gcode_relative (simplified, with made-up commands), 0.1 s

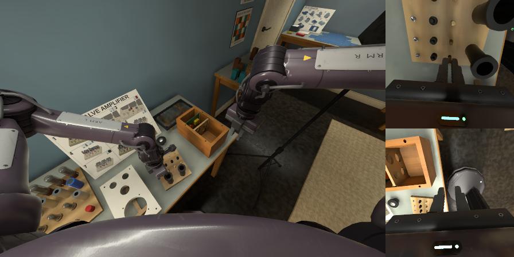R 428 -174 1084, 0 0 -100, -72 -70 0, 20. L 349 153 879, 0 0 -100, -84 -55 0, 7. Base. Head 0 52. Camera 131 -1 1506, 61 0 -79, 0 -100 0

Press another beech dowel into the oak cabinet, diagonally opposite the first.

T1 G91 G1 X-1.5 Y19.5 Z-7.4 A0.0 B0.0 C-0.9 S20.4
T2 G91 G1 X0.0 Y0.3 Z18.7 A0.0 B0.0 C0.0 S0.1
